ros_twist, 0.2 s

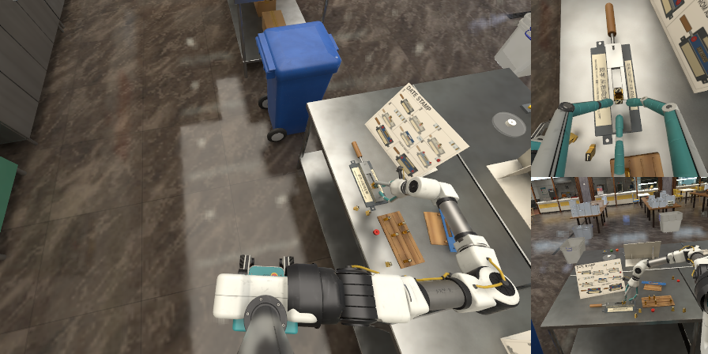R 496 -551 925, 37 7 -92, -33 -92 -20, 30, tips 0 -21 200, 18 11 199, -18 10 199. Base. Camera 35 -10 1997, 42 2 -91, 4 -100 -1

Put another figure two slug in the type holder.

twist: {linear: {x: -0.014, y: 0.000, z: -0.002}, angular: {x: -0.03, y: -0.07, z: 0.16}}
gripper: {position: 0.029}
thumb: {thumb_x: 0.000, thumb_y: 0.000, thumb_z: 0.000}
index: {index_x: 0.000, index_y: 0.000, index_z: 0.000}
middle: {middle_x: 0.000, middle_y: 0.000, middle_z: 0.000}
cmd_vel: {linear: {x: 0.000, y: 0.000}, angular: {z: 0.00}}
